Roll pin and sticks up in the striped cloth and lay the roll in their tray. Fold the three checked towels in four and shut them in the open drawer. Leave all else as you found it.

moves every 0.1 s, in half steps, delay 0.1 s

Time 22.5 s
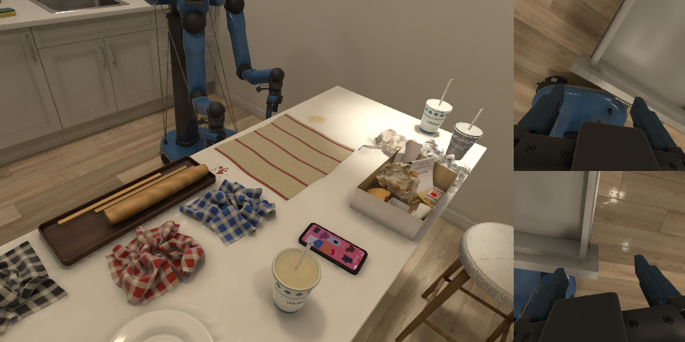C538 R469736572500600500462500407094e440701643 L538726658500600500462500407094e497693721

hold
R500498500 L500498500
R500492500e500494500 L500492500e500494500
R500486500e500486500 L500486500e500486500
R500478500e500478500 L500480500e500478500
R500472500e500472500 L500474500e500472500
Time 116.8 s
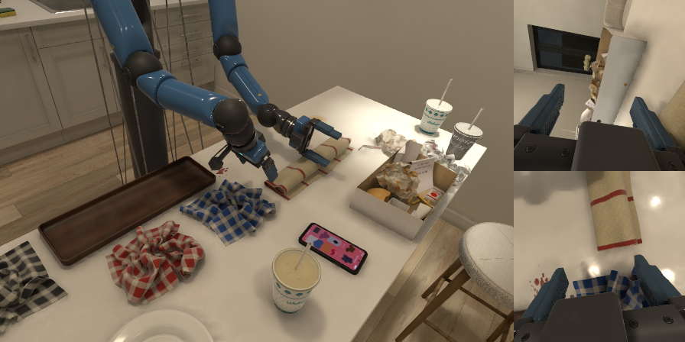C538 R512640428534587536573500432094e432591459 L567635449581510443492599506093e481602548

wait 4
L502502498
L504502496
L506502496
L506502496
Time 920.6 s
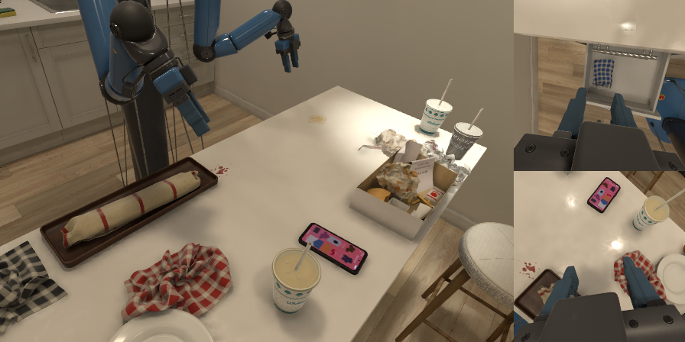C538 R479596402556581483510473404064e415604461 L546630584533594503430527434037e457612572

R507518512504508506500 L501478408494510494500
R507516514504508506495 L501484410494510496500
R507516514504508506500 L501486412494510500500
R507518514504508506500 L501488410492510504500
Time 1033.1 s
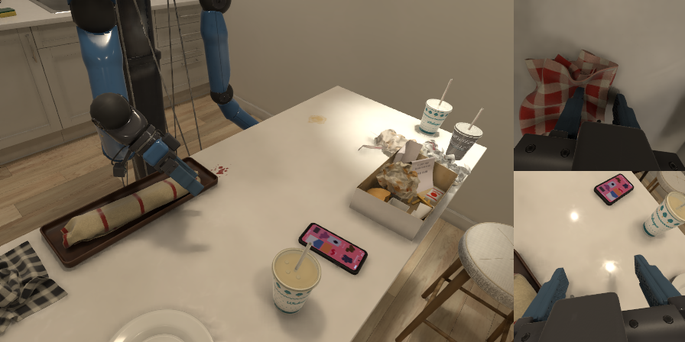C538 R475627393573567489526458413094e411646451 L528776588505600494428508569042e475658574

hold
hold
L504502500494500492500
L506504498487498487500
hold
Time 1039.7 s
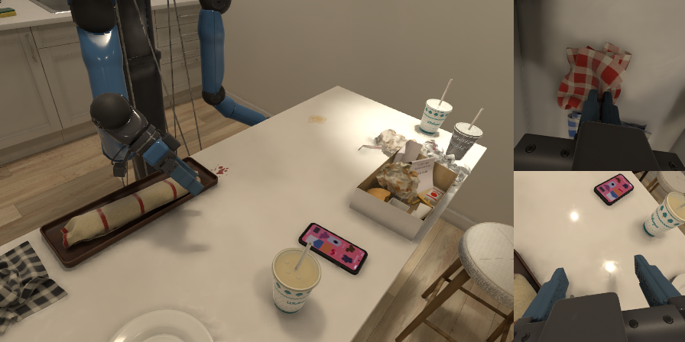C538 R475627393573567489526458413094e411646451 L536760585509599488428514568007e467658571

hold
hold
L498490502500494502500
L498480504500486504500
L500470506500478506500
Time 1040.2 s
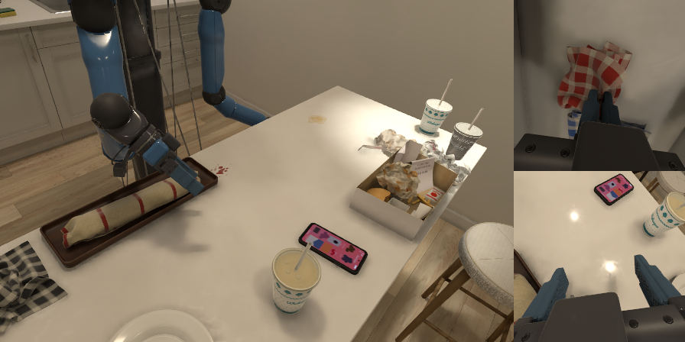C538 R475627393573567489526458413094e411646451 L536759585508599489426514565007e466658571

L498462506498474508500
L498458506498472508500
L498458508498470508500
L500458508498470508500
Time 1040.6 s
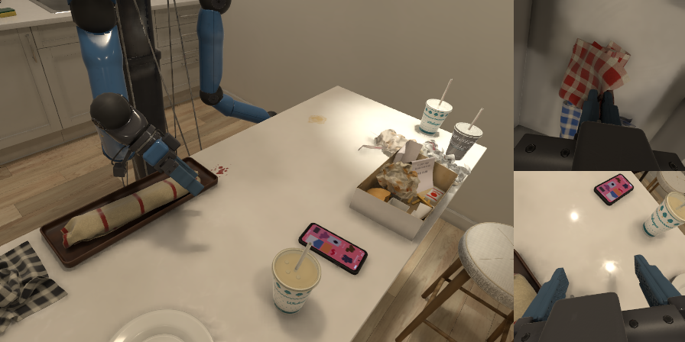C538 R475627393573567489526458413094e411646451 L535750586505599489413510549008e463658570

L500460508498470508500
L500460506501470510500
L498460506501470510500
L500460506498470506500
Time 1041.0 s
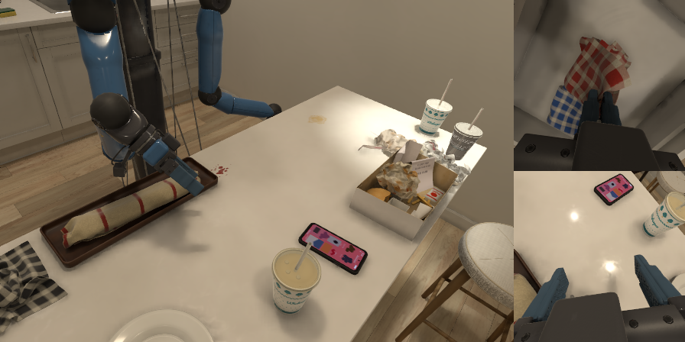C538 R475627393573567489526458413094e411646451 L535741588501599490404504527008e463658570

L500462508498468504500
L500462508500468504500
L500462506500470504500
L502462506500470504500
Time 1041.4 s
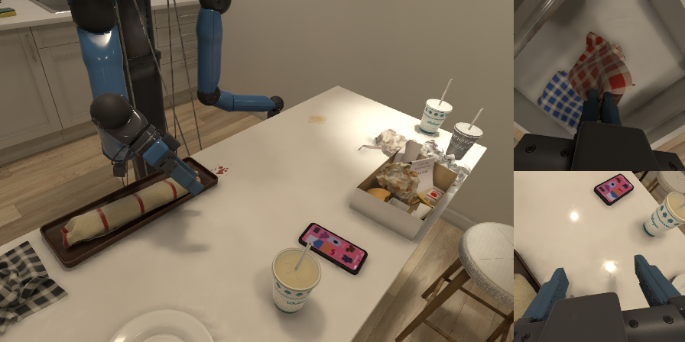C538 R475627393573567489526458413094e411646451 L535733590501599490400501504008e461658569

L502462506500470504500
L500462508498470504500
L500462508498470504500
L502462506500470502500
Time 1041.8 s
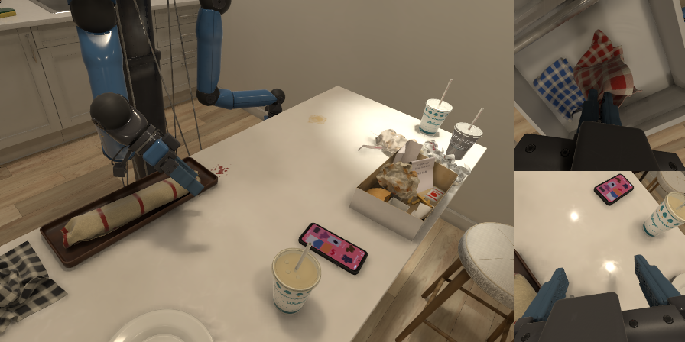C538 R475627393573567489526458413094e411646451 L536725591500599489401498483008e461658569

L502462506500468502500
L500464506500468504500
L500466506500470504500
L502472506500476504500
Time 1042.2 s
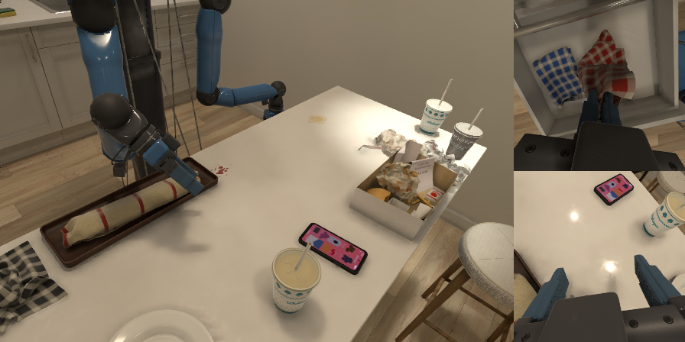C538 R475627393573567489526458413094e411646451 L536716592501599490410496457008e461658569

L502480504500484502500
L500490502500492502500
hold
hold
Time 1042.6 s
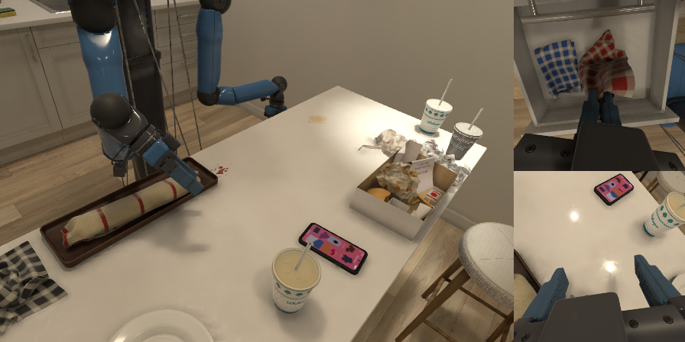C538 R475627393573567489526458413094e411646451 L536712593500599490415495448008e462658569

hold
hold
L500498500
R500492500e500494500 L500492500e500494500
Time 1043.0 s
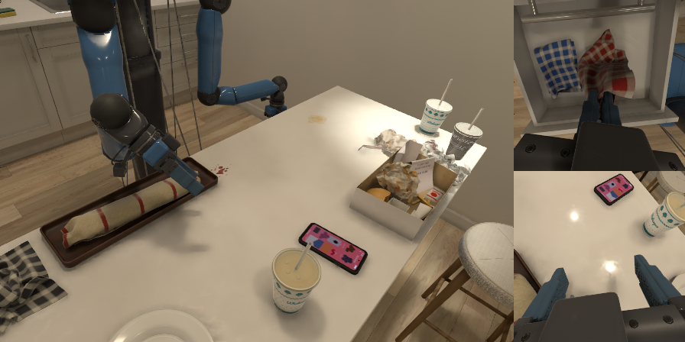C538 R475627393573567489526458413094e411646451 L536712593500599490415495448008e462658569

R500482500e500482500 L500482500e500482500
R500470500e500470500 L500470500e500470500
R500460500e500462500 L500460500e500462500
R498452500e502456496 L500452500e500458500
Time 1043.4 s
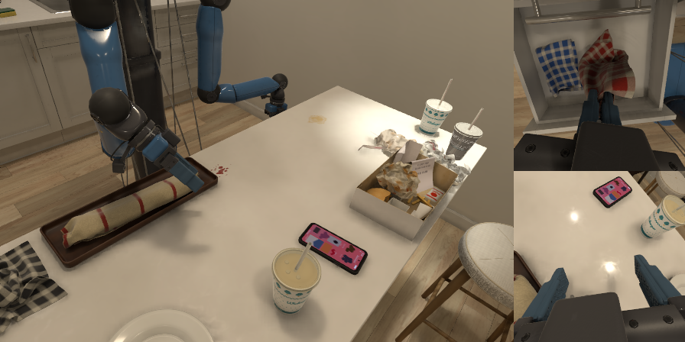C538 R475622393573567489526458413094e411640450 L536707593500599490415495448008e462652569

R498450502e502456496 L498450500e500458500
R500452500e502458496 L498454500e500460500
R500460500e500460500 L500460500e500460500
R500462500e500460502 L500462500e500460500
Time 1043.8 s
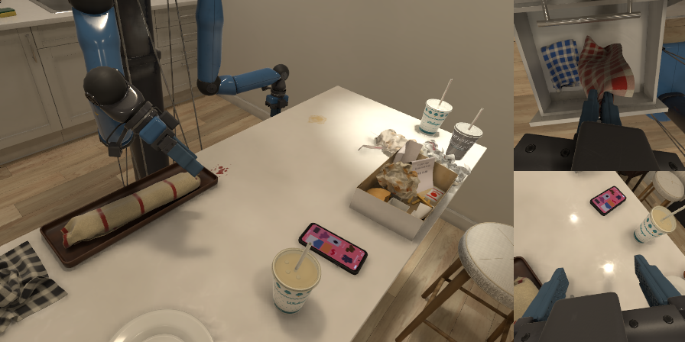C538 R475612393573567489526458413094e412630449 L536697593500599490415495448008e462643569

R500460500e500460502 L500460500e500460500
R500458500e500460500 L500458500e500460500
R500458500e500460500 L500458500e500460500
R500462500e500460502 L500460500e500460500
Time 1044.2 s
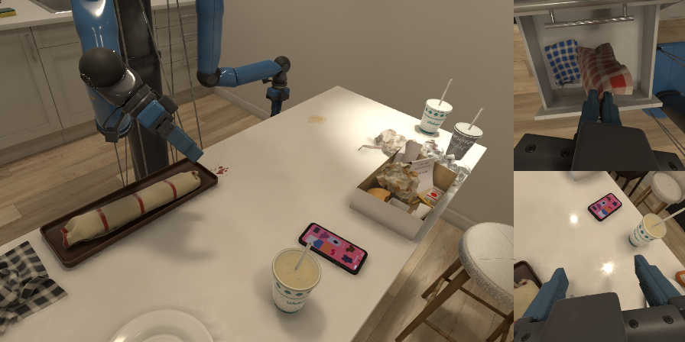C538 R475603393573567489526458413094e412621449 L536688593500599490415495448008e462634569

R500462500e498460502 L500462500e500460500
R498458502e500460500 L500458500e500460500
R498458502e500460500 L500458500e500460500
R500462500e500460502 L500460502e500460500
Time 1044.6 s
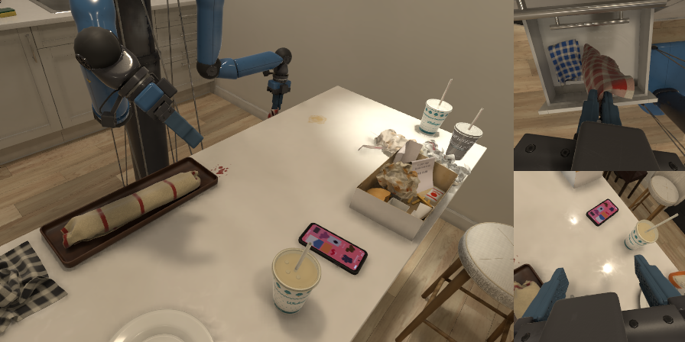C538 R475595393573567489526458413094e412614449 L536680593500599490415495448008e462627569

R500462500e500460502 L500462502e500460500
R500460500e500460500 L500460500e500460500
R500462500e500460502 L500462500e498460500
R500470500e496464508 L500472500e498460500
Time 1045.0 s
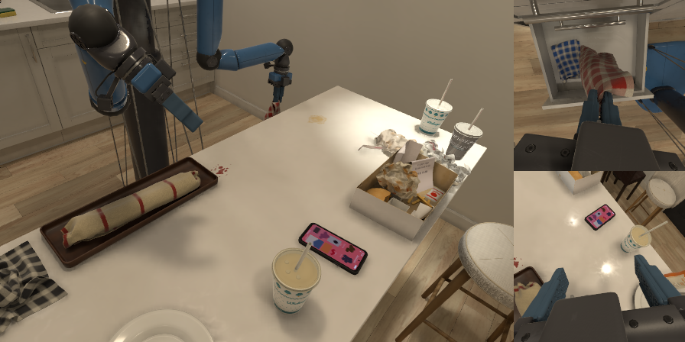C538 R475586393573567489526458413094e412606450 L536671593500599490415495448008e462618569

R500484500e496478506 L500484500e498472500
R500494500
hold
hold
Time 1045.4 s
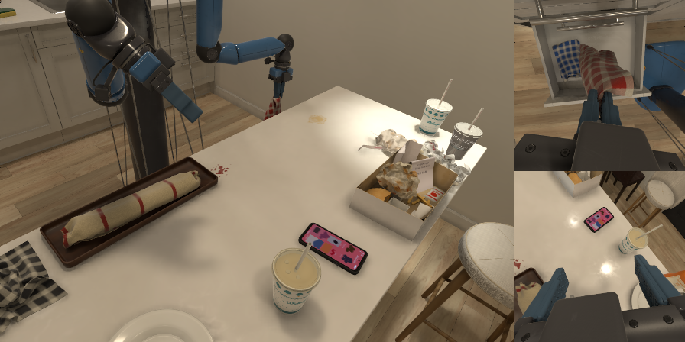C538 R475582393573567489526458413094e411601451 L536667593500599490415495448008e462613569

hold
hold
hold
hold
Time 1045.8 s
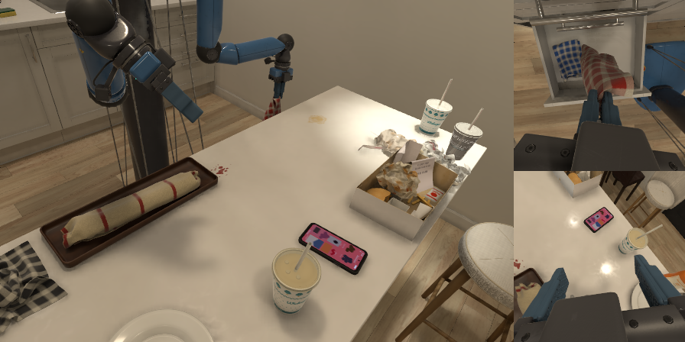C538 R475582393573567489526458413094e411601451 L536667593500599490415495448008e462613569

hold
hold
hold
hold
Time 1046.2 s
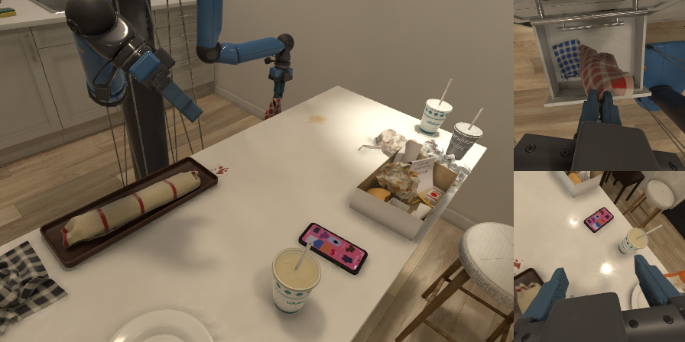C538 R475582393573567489526458413094e411601451 L536667593500599490415495448008e462613569

hold
hold
hold
hold
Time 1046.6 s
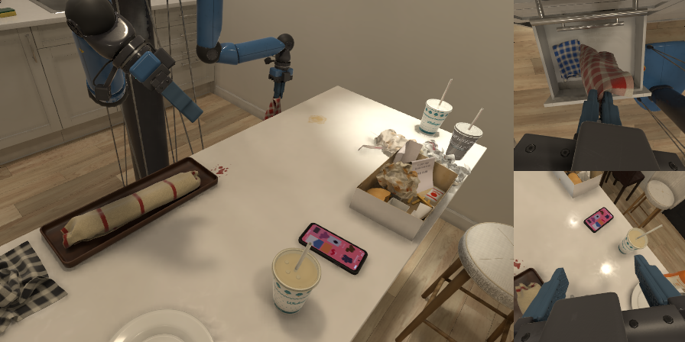C538 R475582393573567489526458413094e411601451 L536667593500599490415495448008e462613569

hold
hold
hold
hold
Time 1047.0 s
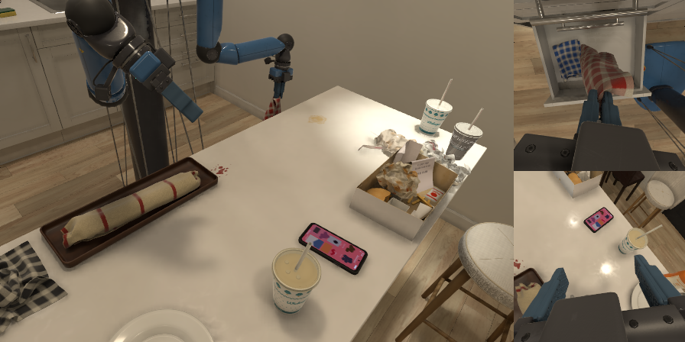C538 R475582393573567489526458413094e411601451 L536667593500599490415495448008e462613569

hold
hold
hold
hold
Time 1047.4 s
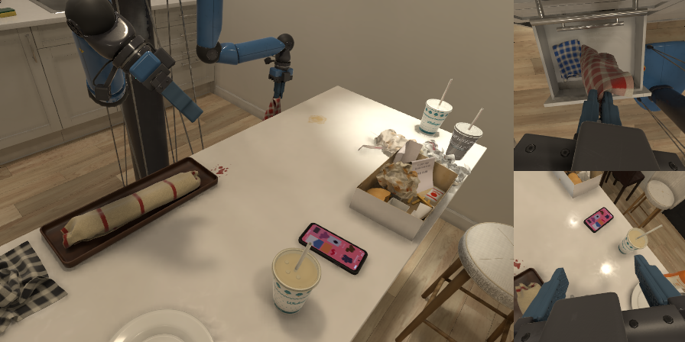C538 R475582393573567489526458413094e411601451 L536667593500599490415495448008e462613569

hold
hold
hold
hold
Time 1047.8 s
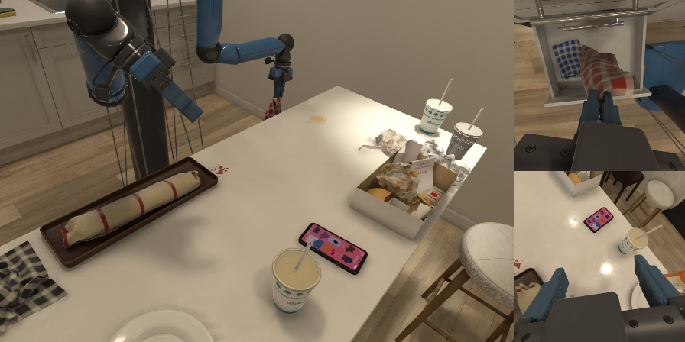C538 R475582393573567489526458413094e411601451 L536667593500599490415495448008e462613569

hold
hold
hold
hold
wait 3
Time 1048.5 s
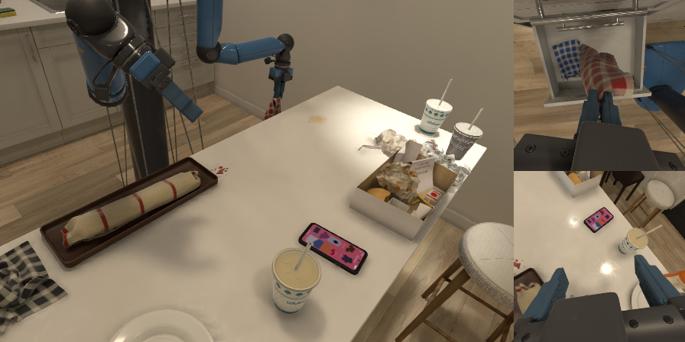C538 R475582393573567489526458413094e411601451 L536667593500599490415495448008e462613569

hold
hold
hold
hold
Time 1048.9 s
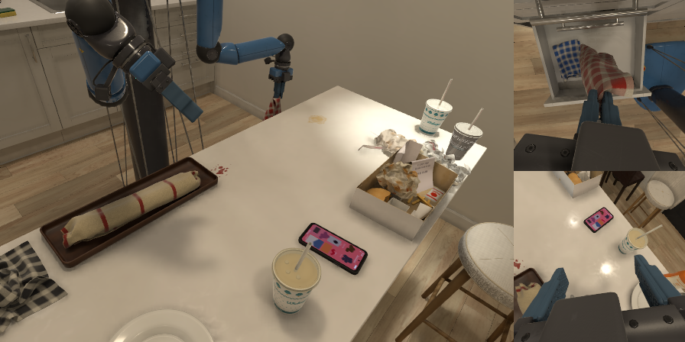C538 R475582393573567489526458413094e411601451 L536667593500599490415495448008e462613569

hold
hold
hold
hold
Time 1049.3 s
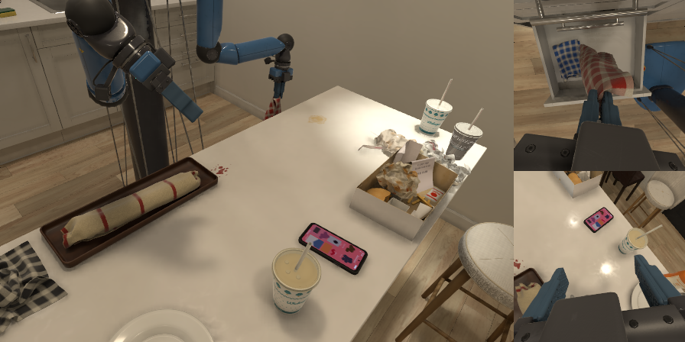C538 R475582393573567489526458413094e411601451 L536667593500599490415495448008e462613569

hold
hold
hold
hold
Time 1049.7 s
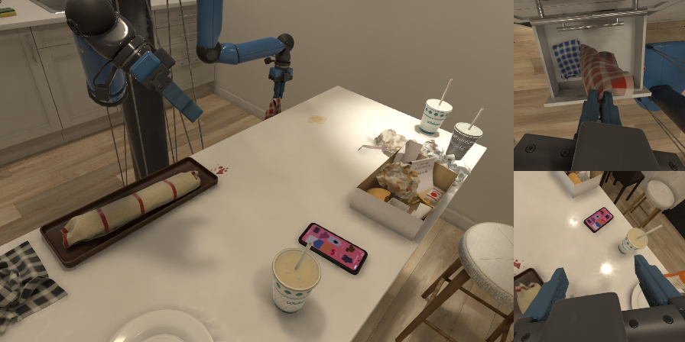C538 R475582393573567489526458413094e411601451 L536667593500599490415495448008e462613569

hold
hold
hold
hold
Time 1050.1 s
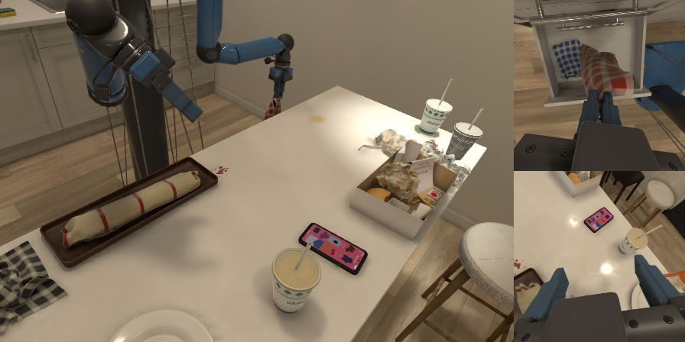C538 R475582393573567489526458413094e411601451 L536667593500599490415495448008e462613569

hold
hold
hold
hold
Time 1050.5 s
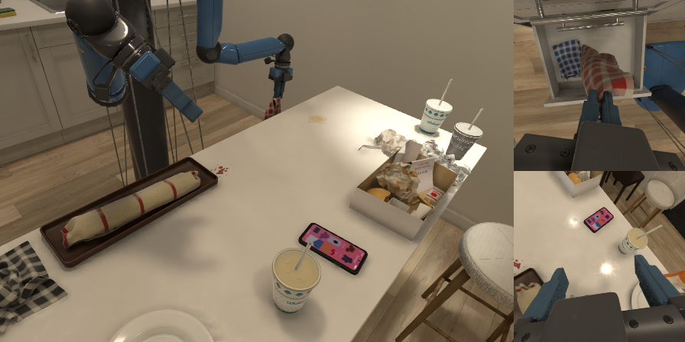C538 R475582393573567489526458413094e411601451 L536667593500599490415495448008e462613569

hold
L504484506502500496500
L511466511506498492500
L515448517507496488500
L521434521511496483500
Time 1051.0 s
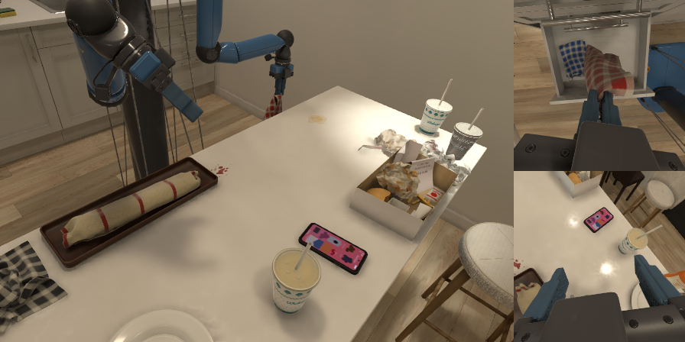C538 R475582393573567489526458413094e411601451 L538660595506600493415501447008e462613569

L525428523513498481500
L525426523513498481500
L525426523511496481500
L525428523511496483500
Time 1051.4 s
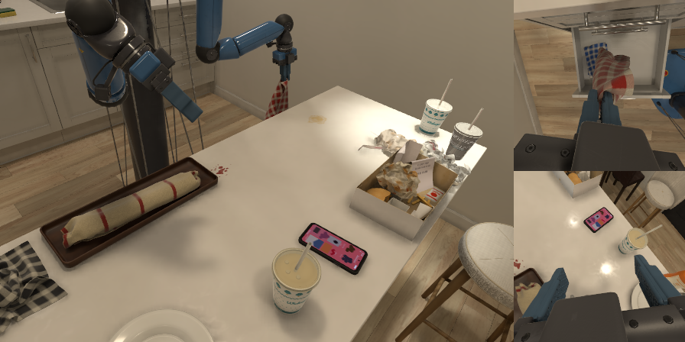C538 R475582393573567489526458413094e411601451 L544644600520598503418519446008e462613569

L525428523513496483500
L527428523513496481500
L527426525511498481500
L527426525509500483500
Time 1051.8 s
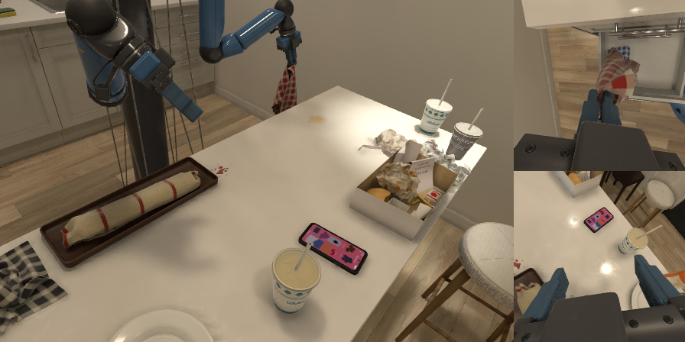C538 R475582393573567489526458413094e411601451 L550628605533593513423535446008e466613571

L531424524509500481500
L535422526509500481500
L535422526509502481500
L533424522509502481500
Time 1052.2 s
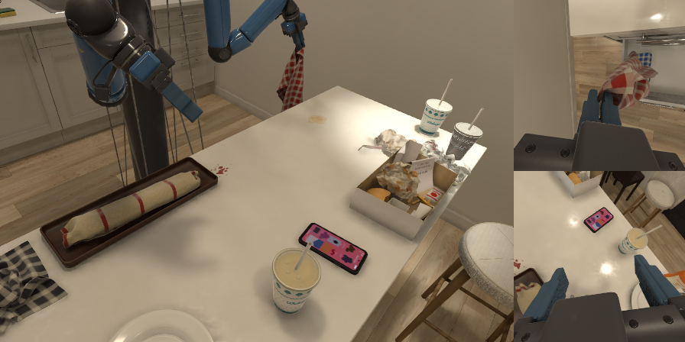C538 R475582393573567489526458413094e411601451 L557611611546587518429549450008e475612575

L531426516509500481500
L529428512509500481500
L524434503505502482500
L522436491503502484500
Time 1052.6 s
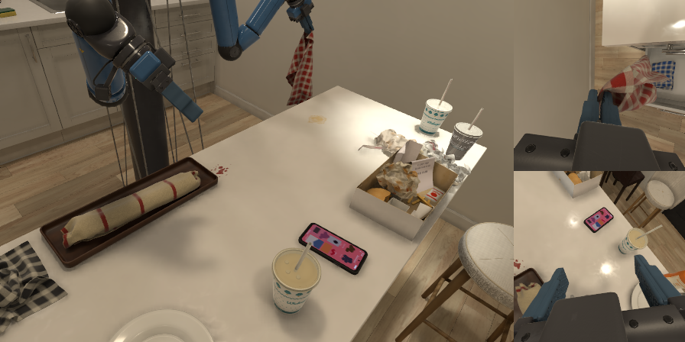C538 R475582393573567489526458413094e411601451 L563597614556579523435560453007e482611578

L531436476497500486500
L540438464493500486500
L548444455491502486500
L553452451491502488500
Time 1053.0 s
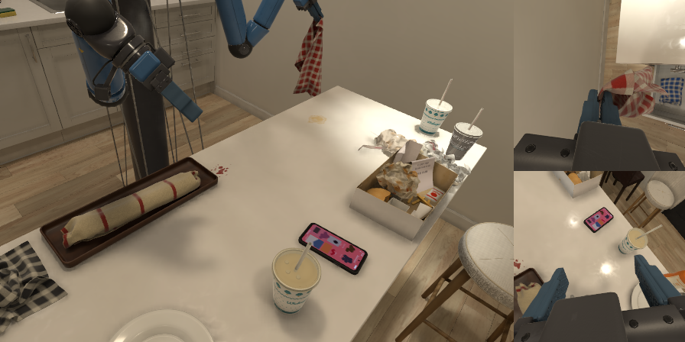C538 R475582393573567489526458413094e411601451 L571582606566572520442566451007e495608581

L551464449489502491500
L545476447488502493500
L535484440486504495500
L526488430484504497500
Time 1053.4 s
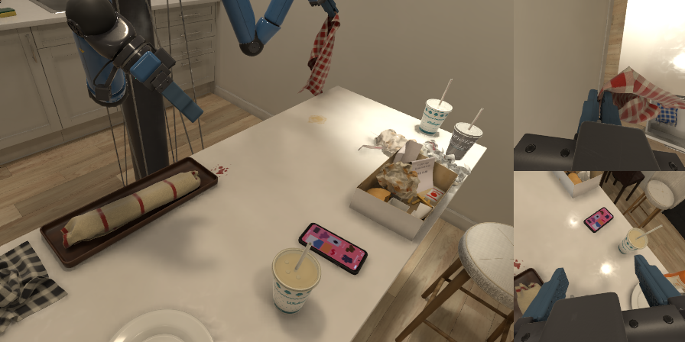C538 R475582393573567489526458413094e411601451 L582576594570570512445564446007e503605579

L520490421482504497500
L515492415482504497500
L509492411482504499500
L505494412482504499500
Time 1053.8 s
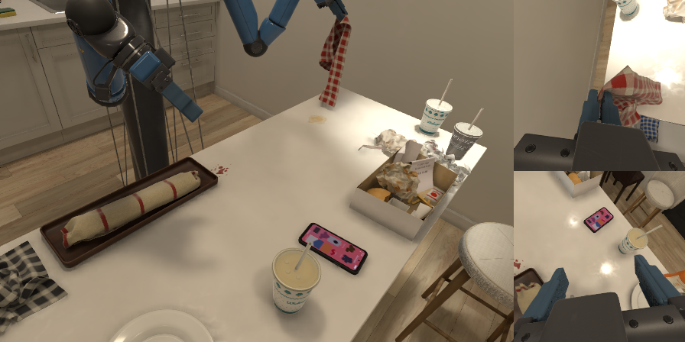C538 R475582393573567489526458413094e411601451 L585574576571570501445557440007e507604573

L501496416482504499500
L496498420482504501500
L494500420482502503500
L490502418482502505500
